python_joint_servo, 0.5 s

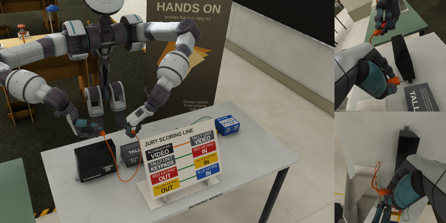R joints 105 72 -100 109 112 -50 147, 680 -261 319, 47 86 -22, -13 -18 -98, 0, tips 23 43 153, 25 71 155, 9 56 81. L joints 121 19 -127 85 -30 40 137, 686 -85 261, -18 0 -98, -20 98 4, 12, tips 21 -39 154, 29 -74 155, 6 -69 155. Torso joints 556. Base. Camera 1810 -552 1268, -70 41 -58, 47 88 6
right.servo_j([1.831, 1.254, -1.737, 1.897, 1.958, -0.870, 2.570])
right.gripper.move(0.000)
right.move_thumb(0.023, 0.043, 0.153)
right.move_index(0.025, 0.071, 0.155)
right.move_middle(0.009, 0.056, 0.081)
left.servo_j([2.112, 0.328, -2.211, 1.477, -0.527, 0.704, 2.385])
left.gripper.move(0.012)
left.move_thumb(0.021, -0.039, 0.154)
left.move_index(0.029, -0.074, 0.155)
left.move_middle(0.006, -0.069, 0.155)
torso.move(0.556)
base.move(0.000, 0.000, 0.000)

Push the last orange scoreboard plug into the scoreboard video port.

right.servo_j([1.815, 1.230, -1.736, 1.865, 1.956, -0.859, 2.568])
right.move_thumb(0.024, 0.047, 0.152)
right.move_index(0.025, 0.067, 0.154)
left.servo_j([1.928, 0.284, -2.218, 1.339, -0.548, 0.656, 2.287])
left.gripper.move(0.000)
left.move_thumb(0.023, -0.061, 0.148)
left.move_index(0.029, -0.060, 0.150)
left.move_middle(0.006, -0.062, 0.152)
